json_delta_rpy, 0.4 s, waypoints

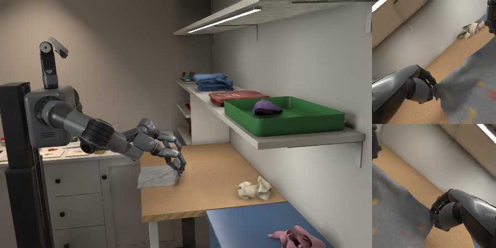R 600 -120 899, 27 -1 -96, 96 -1 27, 0, tips 18 50 119, 25 65 123, 6 59 124, -14 60 121. L 614 129 897, 25 -2 -97, -96 14 -25, 0, tips 19 -57 118, 26 -71 124, 6 -62 125, -14 -64 121. Base. Camera 426 -1634 1463, 14 97 -22, 99 -15 -4

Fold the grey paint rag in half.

{"right": {"thumb": {"thumb_x": 2.6, "thumb_y": 17.0, "thumb_z": -9.4}, "index": {"index_x": -1.0, "index_y": -10.6, "index_z": -3.2}, "middle": {"middle_x": 0.0, "middle_y": -7.3, "middle_z": -3.3}, "ring": {"ring_x": -0.1, "ring_y": -0.1, "ring_z": 0.0}}, "left": {"position": {"x": 1.2, "y": 0.5, "z": 0.8}, "rotation": {"roll": 0.0, "pitch": -0.5, "yaw": 0.0}, "thumb": {"thumb_x": 1.4, "thumb_y": -14.4, "thumb_z": -9.2}, "index": {"index_x": -1.0, "index_y": 11.8, "index_z": -3.0}, "middle": {"middle_x": 0.0, "middle_y": 9.8, "middle_z": -4.0}, "ring": {"ring_x": -0.1, "ring_y": 0.1, "ring_z": 0.0}}, "base": {"forward": -0.1, "left": 0.0, "turn_left": 0.0}}
